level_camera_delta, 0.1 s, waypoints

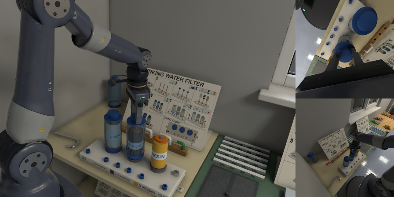R -16 469 768, 1 100 0, -34 0 94, 43. Base. Camera 686, 3 45 89, 100 -6 0

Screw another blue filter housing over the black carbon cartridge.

R500508498499500501490 B500501500
